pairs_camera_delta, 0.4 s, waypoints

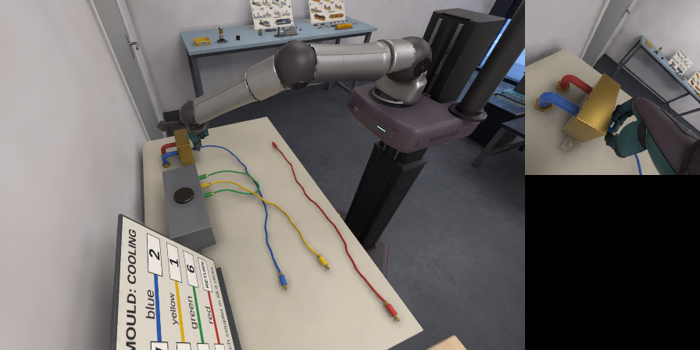R -257 -112 957, 2 71 71, -30 -67 68, 8, tips 15 37 123, 23 61 125, 5 59 124, -10 42 56, -22 42 50. Base. Camera 648, -1 -71 -70

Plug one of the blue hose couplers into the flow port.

position x=-15 y=+7 z=-9 rotation rx=-0.3 ry=-1.2 rz=-0.1 grip=-8 thumb thumb_x=+3 thumb_y=+16 thumb_z=-6 index index_x=-1 index_y=-10 index_z=-3 middle middle_x=+0 middle_y=-7 middle_z=-3 ring ring_x=+0 ring_y=-1 ring_z=+1 little little_x=+0 little_y=+0 little_z=+0 | base forward=+0 left=+0 turn_left=+0.0
